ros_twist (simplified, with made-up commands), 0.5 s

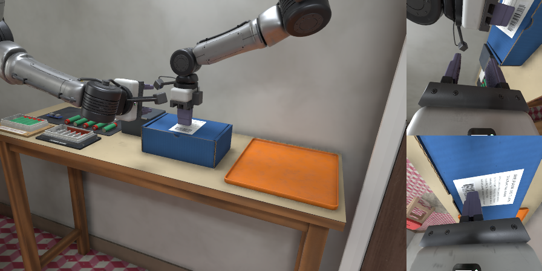R 352 29 929, 0 0 -100, 100 0 0, 0. L 245 99 1011, 98 0 -18, -18 0 -98, 50. Base. Camera -431 -326 1228, 87 33 -37, 37 -93 5

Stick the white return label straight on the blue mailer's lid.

right_twist: {linear: {x: -0.021, y: 0.000, z: -0.038}, angular: {x: 0.00, y: 0.00, z: 0.00}}
right_gripper: {position: 0.000}
left_twist: {linear: {x: 0.000, y: 0.000, z: 0.000}, angular: {x: 0.00, y: 0.00, z: 0.00}}
left_gripper: {position: 0.050}
cmd_vel: {linear: {x: 0.000, y: 0.000}, angular: {z: 0.000}}
